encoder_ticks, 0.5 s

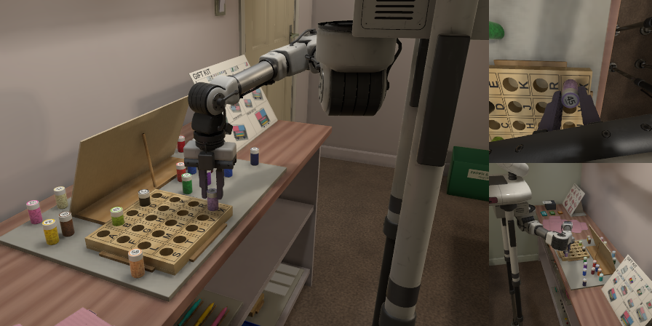R joints 76 93 -102 142 -97 81 -32, 536 -31 79, 0 0 -100, -99 -14 0, 25. Torso joints 675. Base. Camera 188 767 525, 29 -87 -39, -95 -31 -1
2912,3103,891,3661,939,2967,1684,25,675,0,0,2048

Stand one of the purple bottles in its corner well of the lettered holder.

2908,3095,868,3657,917,2960,1686,17,675,0,0,2048
